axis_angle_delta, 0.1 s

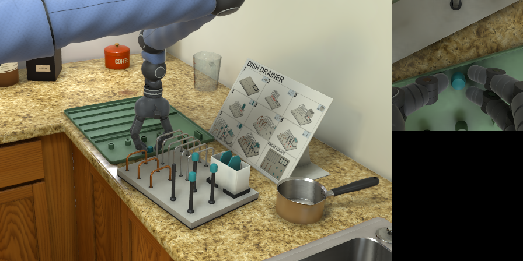R 725 -160 28, -3 2 -100, -74 67 3, 23, tips 0 -23 177, 15 22 178, -15 22 178. Base. Camera -488 -1189 839, 74 52 -43, 59 -81 4

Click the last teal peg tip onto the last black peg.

position: 0.0 0.0 0.0; gripper: 1.3; thumb: 0.0 0.6 0.0; index: 0.0 -0.4 0.0; middle: 0.0 -0.5 0.0
base: 0.0 0.0 0.0
